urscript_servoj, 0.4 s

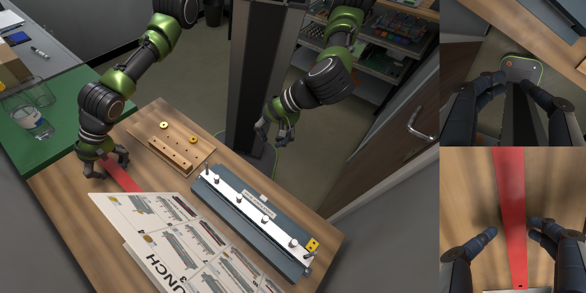R joints 9 3 78 -14 -43 -158, 534 -308 28, 0 0 -100, -92 40 0, 48, tips 0 -33 145, 12 32 147, -12 32 147. L joints -6 -23 115 39 -85 99, 319 127 104, 0 0 -100, 7 -100 0, 22, tips 0 20 145, 12 -19 147, -12 -19 147. Torso joints 812. Base. Camera 733 97 604, -55 -17 -82, -33 95 2
servoj([0.1484, 0.0586, 1.3578, -0.2501, -0.7465, -2.7581]) # right
rq_move(159) # right
set_thumb([0.000, -0.033, 0.145]) # right
set_index([0.012, 0.032, 0.147]) # right
set_middle([-0.012, 0.032, 0.147]) # right
servoj([-0.0989, -0.3975, 2.0031, 0.6888, -1.4843, 1.7219]) # left
rq_move(211) # left
set_thumb([0.000, 0.020, 0.145]) # left
set_index([0.012, -0.019, 0.147]) # left
set_middle([-0.012, -0.019, 0.147]) # left
set_torso([0.812])
set_base([0.000, 0.000, 0.0000])

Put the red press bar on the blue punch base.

servoj([0.1480, 0.0636, 1.3263, -0.2579, -0.7192, -2.7476]) # right
rq_move(158) # right
rq_move(210) # left
set_index([0.012, -0.020, 0.147]) # left
set_middle([-0.012, -0.020, 0.147]) # left
set_base([0.000, 0.000, 0.0001])
